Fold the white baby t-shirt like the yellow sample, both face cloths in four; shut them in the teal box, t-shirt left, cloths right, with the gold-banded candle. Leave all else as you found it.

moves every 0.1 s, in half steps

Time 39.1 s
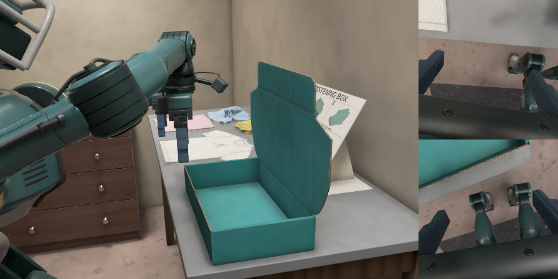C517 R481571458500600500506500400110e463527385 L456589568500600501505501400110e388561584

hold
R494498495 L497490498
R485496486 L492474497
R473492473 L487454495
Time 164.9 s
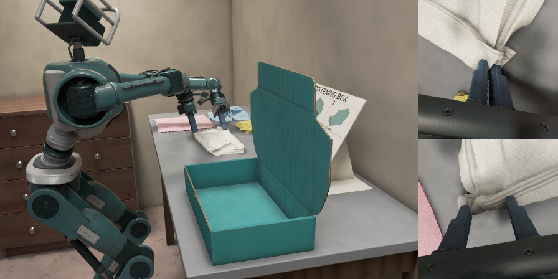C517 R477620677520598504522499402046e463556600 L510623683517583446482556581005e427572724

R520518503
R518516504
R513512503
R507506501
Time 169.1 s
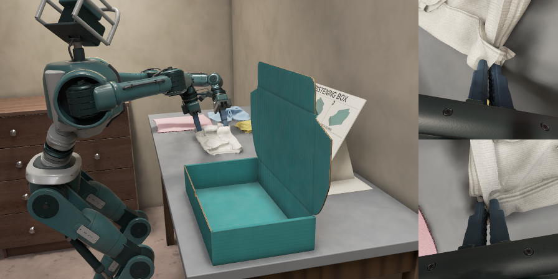C517 R482619673521598502521498402006e465554597 L511618678516584448482555582005e429569723

R503474474 L504476475
R505474474497500498500 L505476474502500501500
R505476474496500499500 L505474474
R504476475 L504474472503500500500
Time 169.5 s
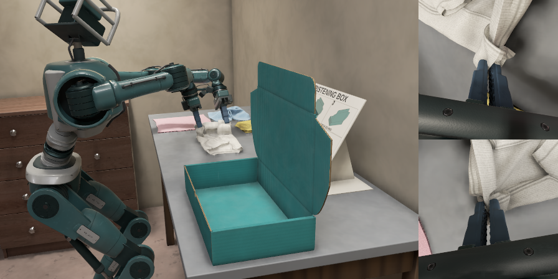C517 R483613667523597500521495402006e468550592 L512612672516585450482553583005e431567721

R504476478497500500500 L504476475503500500500
R504486485 L504484482
R502494494498500499500
hold
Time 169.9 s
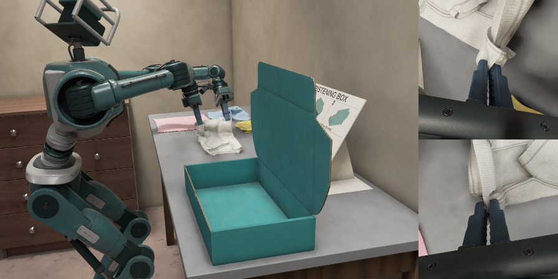C517 R484610664523597498521494402006e469548590 L512609668516586451482552584005e433565720

hold
hold
R503492490498498499500 L500490490502500501500
R504484478497498498500 L502480478
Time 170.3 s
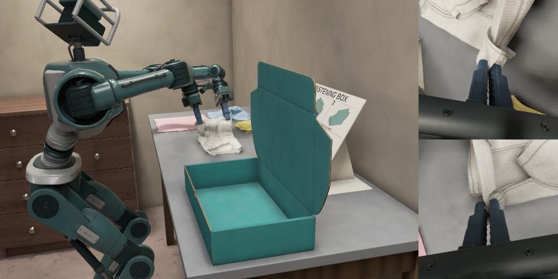C517 R484609663523597498522493403006e469548589 L512608668516586451481551584005e433565720

R505476474495500496500 L504474472503500500500e514478488
R505476474 L504476472503500500500
R504478475497500498500 L505478474503500500500
R505480474496500499500 L504480472
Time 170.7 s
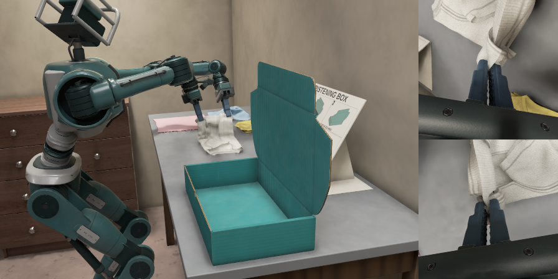C517 R485604657526597495522490403006e470544585 L513603662516587453481549585005e436561717

R504480475496500499500 L504480472502500501500
R504482475 L505482474504500501500
R505486474496500499500 L505486474
R505490474 L504492472
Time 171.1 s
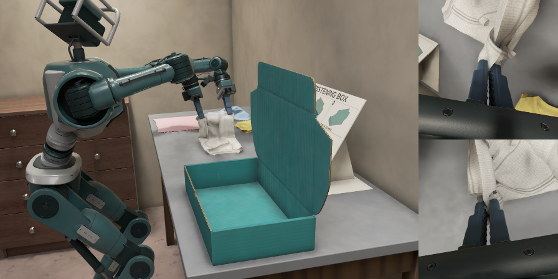C517 R486601652526596493521487403006e471541581 L514600656515588455481547586005e439559714

R504496475497500498500 L504498475502500501500
R504502475497500498500 L505502474
R505508474496500499500 L505508474503500500500
R504512475496500499500 L505514474503500500500
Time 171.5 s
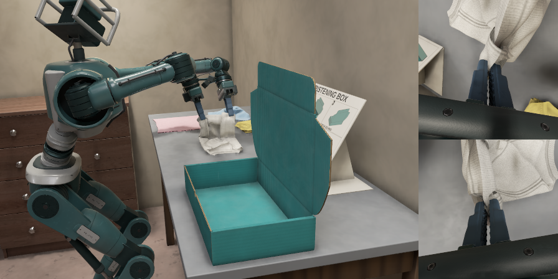C517 R487601647527596491521485404006e473541577 L515601651515589457481546587005e441559710

R504516475496498499500 L504518472504500501500
R505518474496500499500 L504518472
R505520474497500498500 L505520474503500500500
R504520475497500498500 L504520475
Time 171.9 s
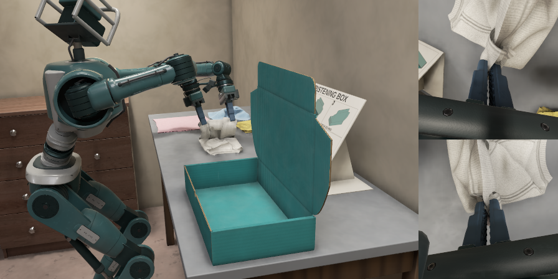C517 R488605641529595489521482404006e474541573 L516605645515590459481544588005e444560706

R504520475496500499500 L504522475503500500500e512500481
R504520475496500499500 L504522472
R505522474 L505522474503500500500
R505522474497500498500 L503524474503500502500
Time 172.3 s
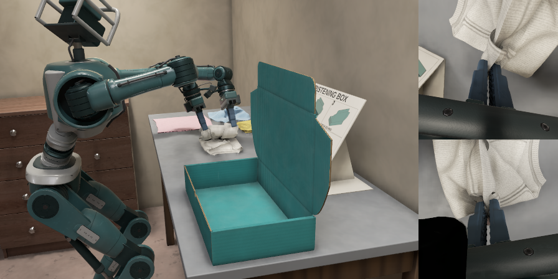C517 R489610636530595487521480404006e475543570 L517609640514591460481542589005e446561702

R505522474 L504524475
R504522475496500499500 L504522472503500500500
R504522475496500499500 L505522474503500500500
R505522474496500499500 L504522472503500500500
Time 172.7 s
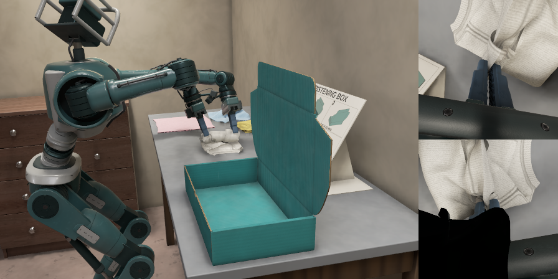C517 R490614631531594484521477405006e476545567 L518614634514591462481540590005e449563697

R505522474497500498500 L504524475503498500500
R504522475497498498500 L504524472504500501500
R503520477496500499500 L504522475
R502518478496500499500 L504520478503500500500
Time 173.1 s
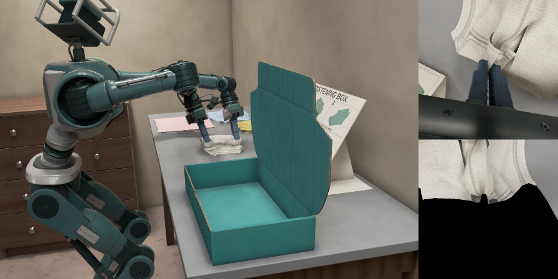C517 R491619626532593482521475406006e477546563 L519619629513592464480538590005e451565692

R502514484 L502516484
R503510487 L501510488
L502506494
hold
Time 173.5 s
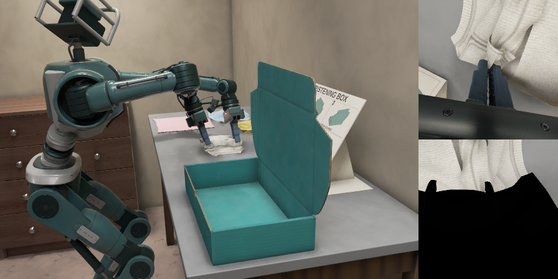C517 R492620624532593482521474406006e477547562 L520621627514593465480538591005e452566690

hold
hold
R502498497500500500524 L500496497502500501526
R502494494 L501492493
R501492493 L502492491
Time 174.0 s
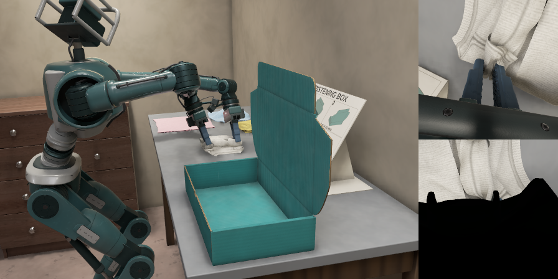C517 R492620623532593482521474406021e477546561 L520620626513593465480537591018e452565689

R501494493 L502494494
R502496494 L501496496
L501498496
R500500497
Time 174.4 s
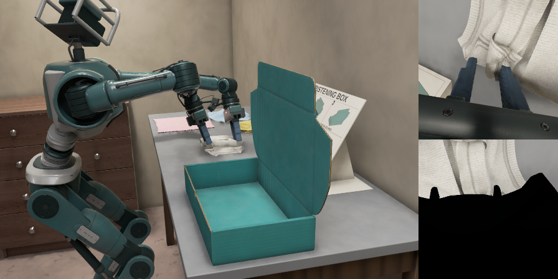C517 R492619622532593482521474406030e477546560 L520619625513593465480537591031e452565688

L501500498
hold
hold
hold
R501498496 L501498496
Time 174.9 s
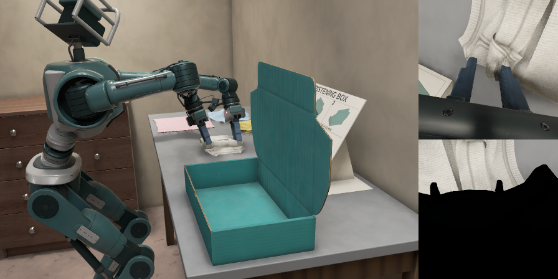C517 R492619622532593482521474406030e477546560 L520619625513593465480537591031e452565688

R502496491 L502496491
R504496485 L502494484e505488487
R505498481 L502496481
R504498478 L504498478
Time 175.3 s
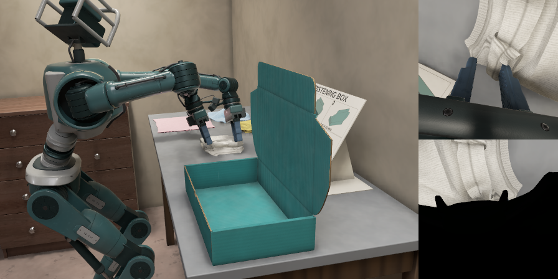C517 R493618619532593482521474406030e477546557 L521618622513593465480537591031e453563685

R504498478 L504500478
R505500481 L505500481
R504500485 L503500487
L501500493
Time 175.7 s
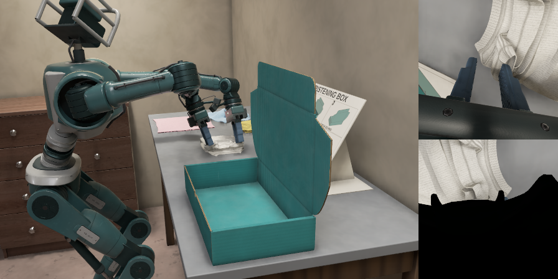C517 R494618615532593482521474406030e477545553 L522618618513593465480537591031e454563682

hold
hold
R502500494 L502502494
R503502487 L503502490
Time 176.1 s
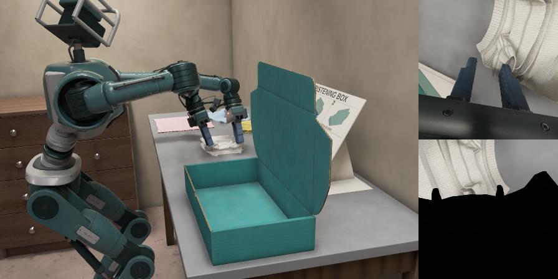C517 R494618614532593482521474406030e477545552 L522618618513593465480537591031e454564681

R503502480 L504500482
R503502477 L504500478
R505500474 L504502475
R507502472 L505502474
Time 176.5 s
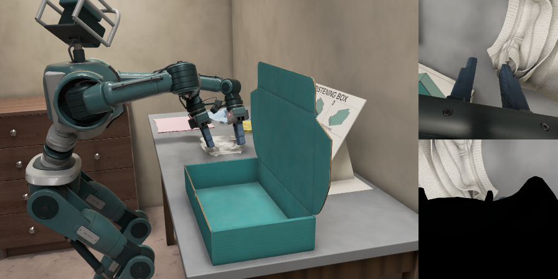C517 R495618609532593482521474406030e477545548 L523618613513593465480537591031e455564677

R507502472 L504502475
R505502474 L504502475
R504502478 L505502481
R502502484 L504502485
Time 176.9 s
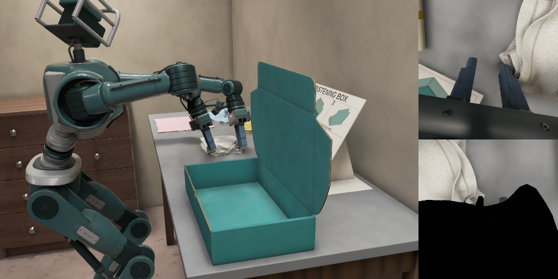C517 R496618605532593482521474406030e477545543 L524619609513593465480537591031e455564671

hold
hold
R500500500
hold
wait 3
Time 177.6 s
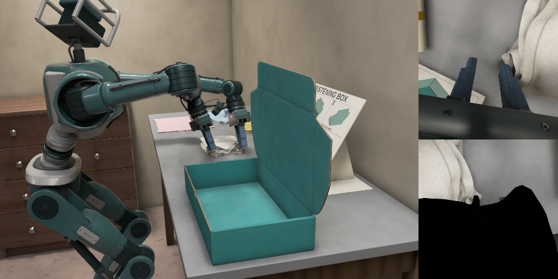C517 R496619604532593482521474406030e476545542 L524619608513593465480537591031e456565670

R502502484 L502488494
R506500467 L502472491
R509476459 L498448493
R508452461500502500500 L495434503
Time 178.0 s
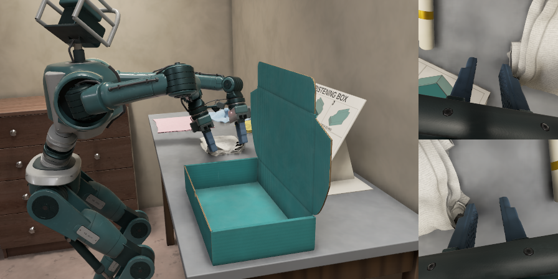C517 R497617598532593482521474406030e475544536 L524613607513593465480537591031e456562669

R508448468504510501500 L492440517503494502500e498458516
R505462474509520505500e486484466 L491456528505486507500e497464520
R504472478512524504500 L485466544508480509500
R506472482512526504500 L482468559508480509500
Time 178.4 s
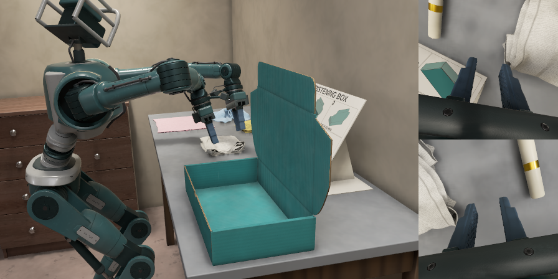C517 R499608592528594484511480403030e472540528 L522603612513594469471533590031e455554674

R505478484512526504500 L477476571510478510500
R508480486512524504500 L477480571510480510500
R503488492508516503500 L484488546508488506500
hold
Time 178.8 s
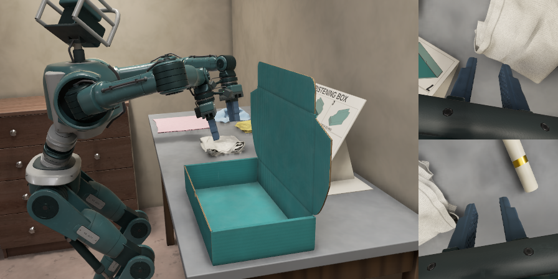C517 R500604590523596487495488401030e470540524 L517598625511597477458525587031e453551684

hold
hold
R504494495506510502512 L491494528503490505540e495488516
R507488491512520504500 L481490556508482509540e487480536
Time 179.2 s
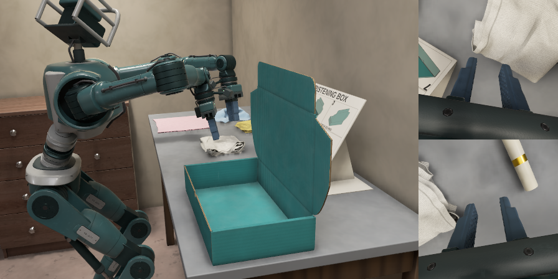C517 R500604590523596487494488401031e470540524 L517599626510597478457525587031e453550685

R509486489513524505500 L477490566508476509540
R506488492512524504500 L477496556507476508540
R506492492512526504500 L482498549505476507540
R505492494509528505500 L481498546503476505540
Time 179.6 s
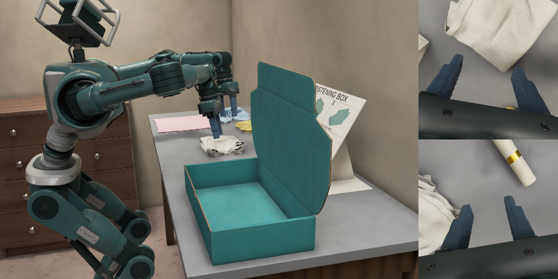C517 R502601587517598493475497403042e469541520 L512597639507599485440517578069e449548694

R507492495508528503500 L481498544502474504540
R507492495506528502500 L481500544502474504532
R507494495503528502500 L479500542502474504500e480488535
R507494495503528502500 L479498542502476504500
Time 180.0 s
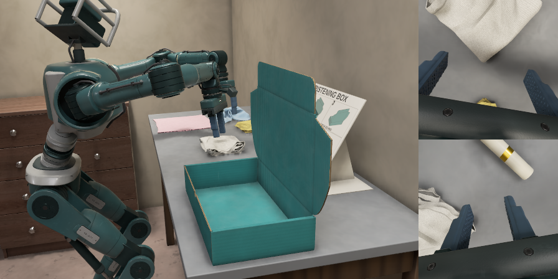C517 R503600586513599494456501410042e468541519 L508597648507599488426513566105e446547702

R505494497503528502500 L481496541502476504500
R507494495503530502500 L481498541502474504500
R507494495503530502500 L481500541503474502500
R505494497503528502500 L479500540503474502500
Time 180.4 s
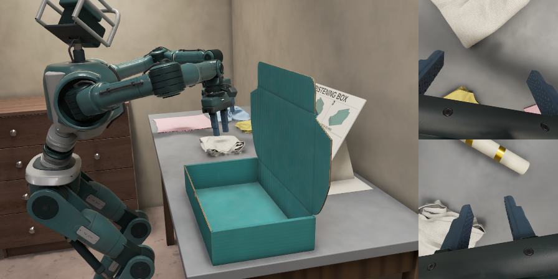C517 R504599586511599494440501420042e469541520 L504596656507599490416511553110e441545708

R505494497503528502500e499492502 L479498537502474504500
R505496497503528502500 L480498535502474504500
R505496497503528502500 L480498535502476504500
R505496497503528502500 L478500534502476504500
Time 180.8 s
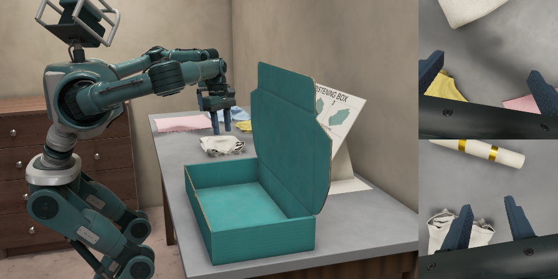C517 R505598585507600495423502436042e468540520 L499596664506600493407508535110e437545714

R507496498503530502500 L480500532502474504500
R507496498503528502500 L481500531502474504500
R506496499503528502500 L479500530502474504500e481490518
R506496499503528502500 L479500527502474504500
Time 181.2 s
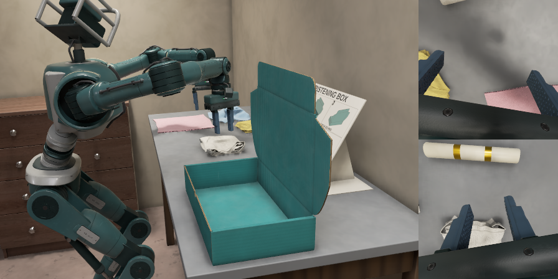C517 R507597584504600496412502453042e469540520 L495596671504600496402505517110e433544718

R506498499504530501500 L480498525502474504500
R506498499504528501500 L480500525502476504500
R506498499503528502500 L480500522502476504500
R507498501503528502500 L480500520502476504500
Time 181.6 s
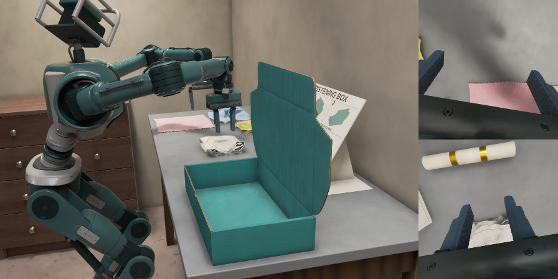C517 R508596584502600498404501472042e469540520 L490596676502600497400502499110e429543721

R507500501503528502500 L481498518502474504500
R507500501503528502500 L480498515503474502500
R504498501502524501500 L483500512503480502500
R503500502502516501500 L488502509502486504500
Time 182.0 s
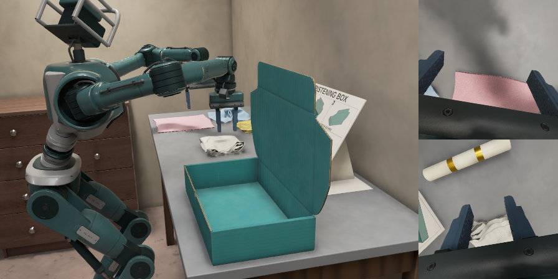C517 R509596584500600500400500492042e469541521 L486596679501600500402501482110e426543724

R502500501500508500500 L495502503500492503500
L499500502
hold
hold
